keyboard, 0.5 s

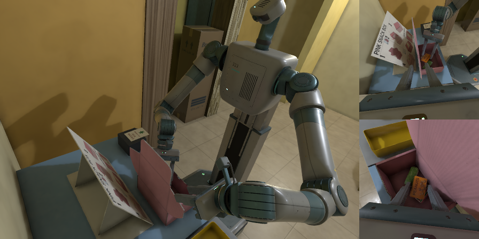R 18 734 573, 2 81 -59, -100 0 -3, 60. L 88 532 398, -45 71 54, 77 1 64, 40. Base. Camera 1595, 7 55 83, 99 -13 0

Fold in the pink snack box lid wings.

R> r62 x4
